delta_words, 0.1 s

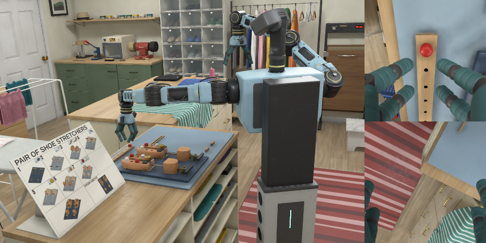R 271 309 1904, -1 100 1, -100 -1 -9, 112, tips 19 -66 131, 19 66 131, -19 66 131, -19 -66 131. L -317 652 1767, -6 99 -12, 92 0 -39, 26, tips 18 21 131, 19 -21 131, -19 -21 131, -19 21 131. Base. Camera 1605, -2 31 95, 100 5 0

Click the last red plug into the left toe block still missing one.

R right 0i500500500m500500500r500500500 L down 5 open 1t500500500i500500500m500500500r500500500 B500500500
